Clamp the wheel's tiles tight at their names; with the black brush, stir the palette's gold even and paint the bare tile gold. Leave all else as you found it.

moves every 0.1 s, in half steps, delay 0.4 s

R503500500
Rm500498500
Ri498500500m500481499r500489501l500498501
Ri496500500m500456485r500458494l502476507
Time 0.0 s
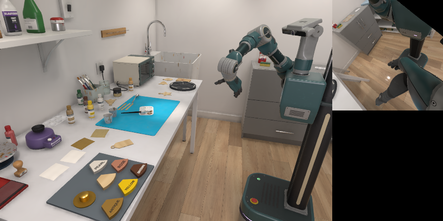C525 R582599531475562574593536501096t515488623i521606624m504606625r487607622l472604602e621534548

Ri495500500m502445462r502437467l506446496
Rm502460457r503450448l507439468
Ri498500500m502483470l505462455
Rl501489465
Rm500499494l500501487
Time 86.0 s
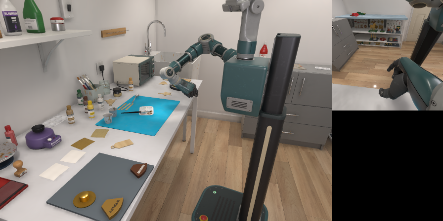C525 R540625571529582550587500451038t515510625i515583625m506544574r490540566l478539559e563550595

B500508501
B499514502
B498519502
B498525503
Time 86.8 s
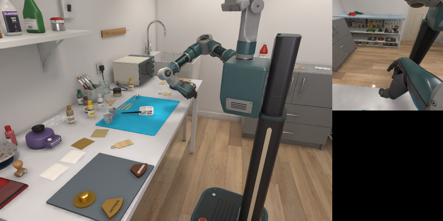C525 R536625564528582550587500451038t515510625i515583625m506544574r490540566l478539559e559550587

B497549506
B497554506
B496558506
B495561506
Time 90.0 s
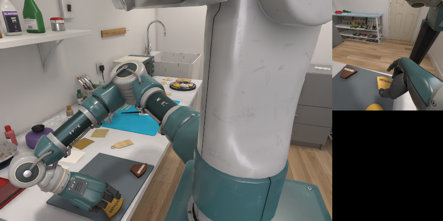C525 R458625363520582554594500465038t515510625i515583625m506544574r490540566l478539559e477550390

hold
hold
hold
hold
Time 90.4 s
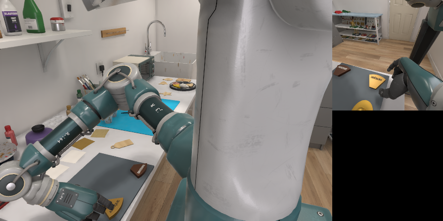C525 R456625356520582554594500465038t515510625i515583625m506544574r490540566l478539559e475550383

hold
R506514502t500496500i500504500
R512526507500498500500t500495500i500505500
R511522506
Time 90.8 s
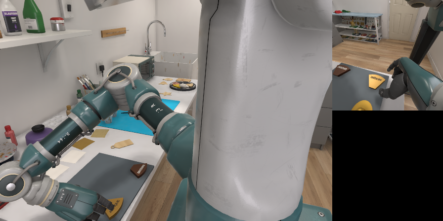C525 R456625356520582554594500465038t515510625i515583625m506544574r490540566l478539559e475550383

hold
hold
hold
hold
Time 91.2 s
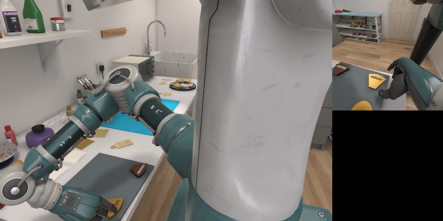C525 R458629358520582554594500466045t515506625i515588625m506544574r490540566l478539559e476552384

R509508524
R518520546
R519532547502502501500
R513538532
R506534515
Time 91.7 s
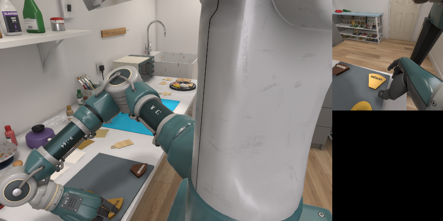C525 R458629359520582554594500466046t515506625i515588625m506544574r490540566l478539559e477552385

R502524504
R501512498
hold
hold
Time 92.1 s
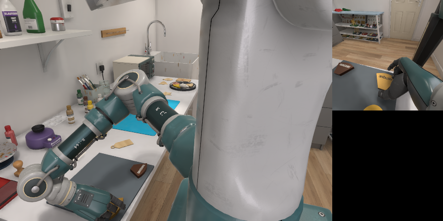C525 R461637367520582554594500465046t515506625i515588625m506544574r490540566l478539559e481556388

hold
Rt500504500i500494500
Rt500510500i500488500
Rt500511500i500488500
Rt500510500i500495500
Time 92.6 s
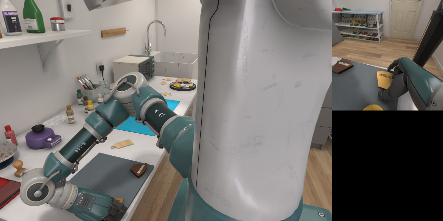C525 R461639367520582554594500465046t515506625i515588625m506544574r490540566l478539559e480557388

Rt500499500
Rt500503499i500493499m500500499r500500498l501500499
Rt500507499i501489499m500500497r500500497l501500497
hold
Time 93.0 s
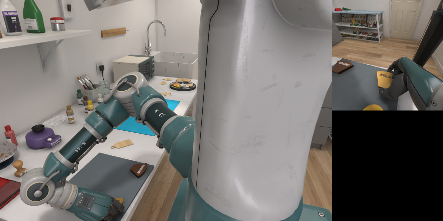C525 R461639367520582554594500465034t515513625i515579626m506544574r490540566l478539559e480557388

Rt501512499i501490499m500500497r500500497l501500497
Ri501490499m500500497r500500497
R501484498m500500497l501501498
R500454500m500500497r500500497l500500498
R498436519500492500500
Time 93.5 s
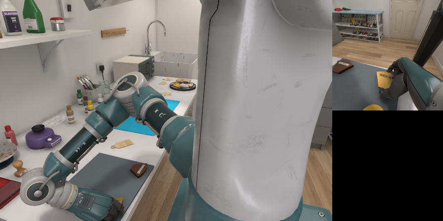C525 R461639367520582554594500465034t515512624i515577625m506544571r490540563l479539557e480557388

R493438552500478500500m500500497r500501497l500500498e534462511
R487458583501468498500
R482478600501460498500m500500497r500501498l500501498
R482494607501456498500
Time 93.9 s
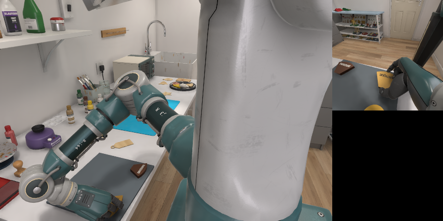C525 R461632368519582554594501466033t515513624i515578625m506544567r490540560l479539554e483553389

R482498610503452500500
R484500611503448500500m500501499r499501499l500501499
R484498611502446501500
R482498610502444501500e576516525
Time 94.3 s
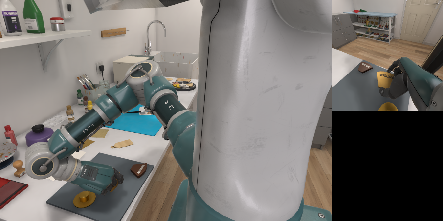C525 R457625386506582557599500490033t515513624i515578625m506544564r490541558l479540552e492550393

R481498611502444501500r500501499l500501500e584536525
R483500612503446500500e588552523
R482500614503448500500e582556517
R482498614504450501500e573548510
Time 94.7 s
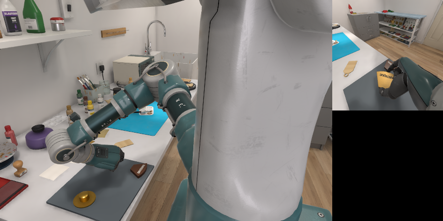C525 R452625410485582555596501526034t515513624i515578625m506545563r490542557l478541551e505551398

R482496614503454502500
R483496605502462501500
R485496589502470501500
R490498560502480501500
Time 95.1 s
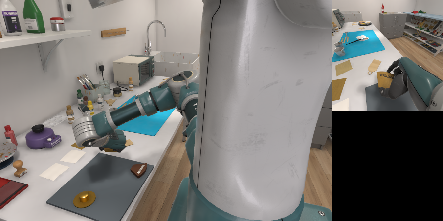C525 R447626434466583545580501560034t515513624i515578625m506545563r490543556l478542551e522561401

R496498525
R500498503
hold
R501500498502500501500
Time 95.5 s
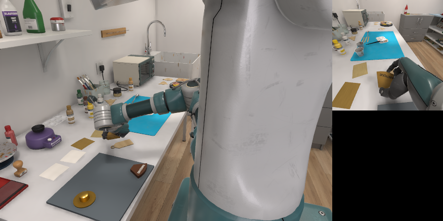C525 R443625454455582535562501578034t515513624i515578625m506545563r490543556l478542551e527563402

hold
hold
B500499500
B500497500
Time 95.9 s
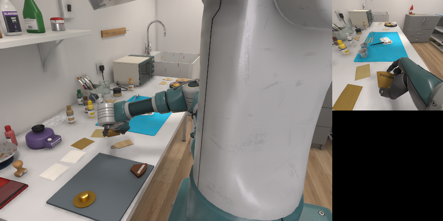C525 R443625456454582534561501580034t515513624i515578625m506545563r490543556l478542551e527563402

B500495499
B501492499
B501489498
B501485498
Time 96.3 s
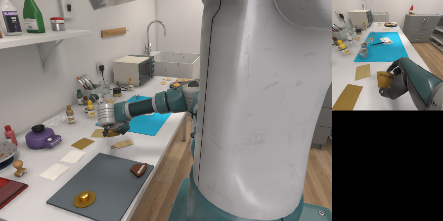C525 R443625456454582535561501580034t515513624i515578625m506545563r490543556l478542551e528563402

B501483498
B502480498
B502478497
B502475497
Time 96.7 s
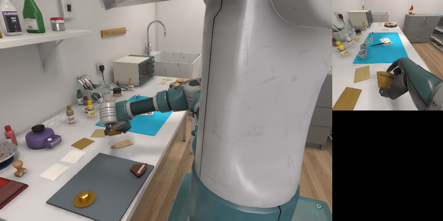C525 R444625459454582535561501579034t515513624i515578625m506545563r490543556l478542551e528563405

B502473497
B502471496
B502468496
B502466495
